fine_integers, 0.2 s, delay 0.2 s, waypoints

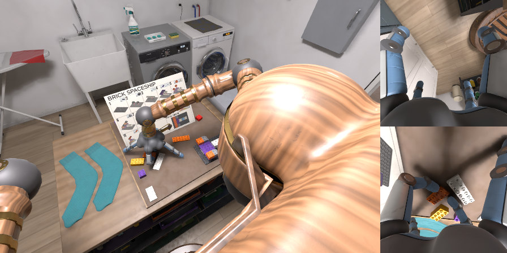R 552 -321 879, 3 3 -100, -59 81 0, 36, tips 0 -28 163, 144 0 159, 0 27 163, -146 0 158. L 554 476 1067, 0 0 -100, 0 -100 0, 195, tips 0 110 179, 110 0 179, 0 -110 179, -110 0 179. Base. Head -50 48. Camera 88 -62 1665, 43 -51 -75, -76 -65 0
55192,-32068,87933,-9597,29530,243,3568,0,-2782,16288,14400,35,15945,0,2746,16268,-14598,5,15760,55422,47561,106711,-31401,5,28,19540,0,10974,17884,10978,1,17882,-1,-10981,17880,-10982,2,17879,0,0,0,-8662,8439

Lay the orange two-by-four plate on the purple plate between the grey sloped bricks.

55226,-32068,87942,-9592,29527,240,317,0,-1520,16289,14666,36,15750,0,1503,16269,-14607,5,15788,55491,47568,106665,-31411,5,13,19540,0,10973,17884,10978,1,17882,-1,-10981,17880,-10982,2,17879,9,-5,-3,-8653,8441
